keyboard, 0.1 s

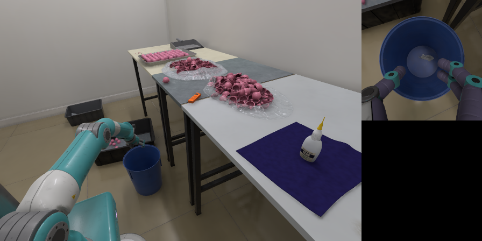R -304 667 787, 0 86 52, 100 0 0, 43, tips 0 -30 122, 10 28 123, -10 28 123. Camera 1059, -4 54 84, 100 7 0

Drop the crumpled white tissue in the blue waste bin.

> r11 s5 z7 thumb 0 -1 0 index 0 2 0 middle 0 2 0
